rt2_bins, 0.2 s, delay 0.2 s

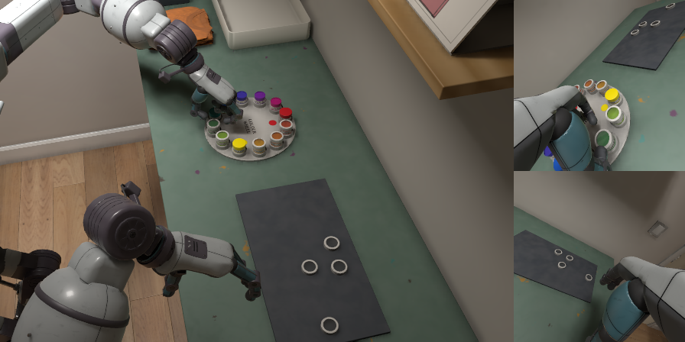R 680 -306 227, 0 0 -100, 100 0 0, 119, tips 21 -14 152, 30 130 154, 6 130 155. L 687 317 51, -8 1 -100, -96 25 8, 27, tips 24 -26 133, 25 -91 135, 9 -54 91. Base. Camera 732 -805 1088, 4 67 -74, 100 -6 0

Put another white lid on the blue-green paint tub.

0 128 128 128 128 128 128 0 128 128 128 128 128 128 128 128 128 148 100 132 127 127 127 199 128 128 128 128 128 128 128 128 129 128 128 128
